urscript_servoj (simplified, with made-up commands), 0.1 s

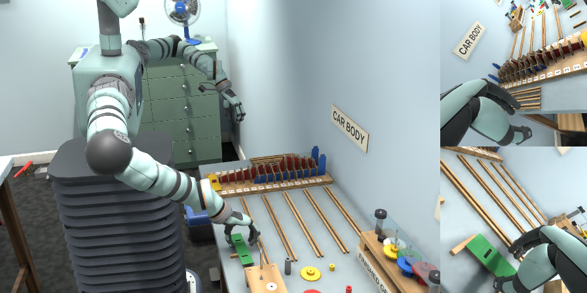R joints 17 93 -57 120 23 -29 83, 358 -396 16, 2 0 -100, 99 15 2, 41, tips 13 13 105, 18 66 105, 3 66 105. L joints 52 78 -59 128 78 -53 38, 407 192 137, 0 0 -100, -70 71 0, 30, tips 12 -18 105, 18 -60 106, 4 -61 105. Torso joints 286. Base. Camera 265 -1309 751, 5 90 -43, 100 -8 -5
right: servoj([0.2940, 1.6306, -0.9890, 2.0893, 0.4036, -0.5136, 1.4411])
right: rq_move(126)
right: set_thumb([0.013, 0.013, 0.105])
right: set_index([0.018, 0.066, 0.105])
right: set_middle([0.003, 0.066, 0.105])
left: servoj([0.9045, 1.3629, -1.0345, 2.2423, 1.3560, -0.9290, 0.6589])
left: rq_move(161)
left: set_thumb([0.012, -0.018, 0.105])
left: set_index([0.018, -0.060, 0.106])
left: set_middle([0.004, -0.061, 0.105])
set_torso([0.286])
set_base([0.000, 0.000, 0.0000])

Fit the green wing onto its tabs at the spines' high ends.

right: servoj([0.2716, 1.5993, -0.9822, 2.0557, 0.3725, -0.4952, 1.4509])
right: rq_move(125)
right: set_index([0.018, 0.067, 0.105])
left: rq_move(160)
